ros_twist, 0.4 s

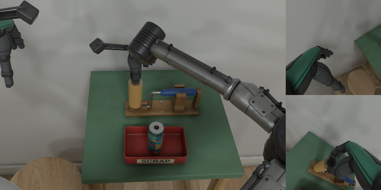R 595 -264 157, 0 1 -100, 100 -9 0, 21, tips 15 28 125, 24 64 126, 6 63 125, -10 41 57, -22 41 51. L 521 7 295, 0 0 -100, -100 0 0, 96, tips 15 12 123, 21 -106 124, 4 -106 125, -13 -107 122, -28 -104 102. Base. Camera 47 -195 708, 65 -11 -75, -13 -99 3

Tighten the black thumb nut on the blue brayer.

right_twist: {linear: {x: 0.000, y: 0.001, z: 0.002}, angular: {x: 0.00, y: 0.00, z: -2.01}}
right_gripper: {position: 0.007}
right_thumb: {thumb_x: 0.000, thumb_y: 0.000, thumb_z: 0.000}
right_index: {index_x: 0.000, index_y: 0.000, index_z: 0.000}
right_middle: {middle_x: 0.000, middle_y: 0.000, middle_z: 0.000}
right_ring: {ring_x: -0.002, ring_y: 0.003, ring_z: -0.002}
right_little: {little_x: 0.000, little_y: 0.000, little_z: 0.000}
left_twist: {linear: {x: 0.000, y: 0.000, z: 0.000}, angular: {x: 0.00, y: 0.00, z: 0.00}}
left_gripper: {position: 0.096}
left_thumb: {thumb_x: 0.000, thumb_y: 0.000, thumb_z: 0.000}
left_index: {index_x: 0.000, index_y: 0.000, index_z: 0.000}
left_middle: {middle_x: 0.000, middle_y: 0.000, middle_z: 0.000}
left_ring: {ring_x: 0.000, ring_y: 0.000, ring_z: 0.000}
left_little: {little_x: 0.000, little_y: 0.000, little_z: 0.000}
cmd_vel: {linear: {x: 0.000, y: 0.000}, angular: {z: 0.000}}
